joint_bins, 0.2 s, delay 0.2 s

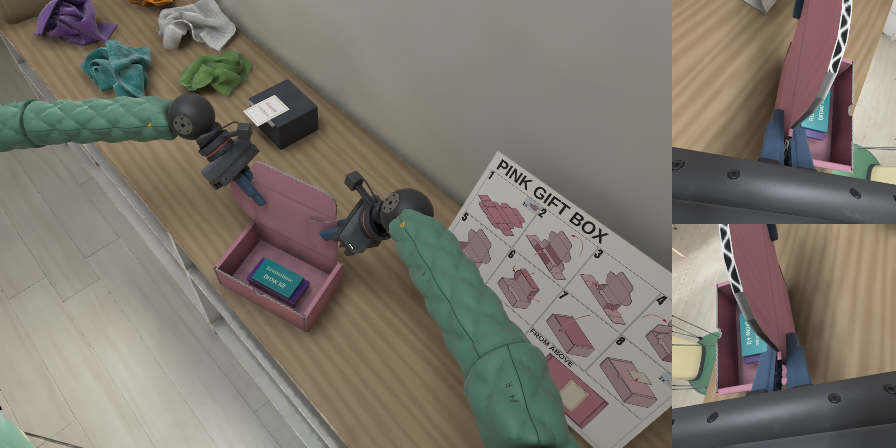R joints 97 46 -114 100 -42 48 -71, 763 -118 168, -15 69 -71, 99 16 -6, 7. L joints 57 44 -63 110 -90 60 -26, 741 43 168, 7 -70 -71, -99 -15 5, 3. Torso joints 796. Base. Camera 310 -502 1037, 45 36 -82, 63 -78 0

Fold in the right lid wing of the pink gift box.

128 128 128 128 128 128 128 0 128 128 128 128 128 128 128 69 128 128 128 128
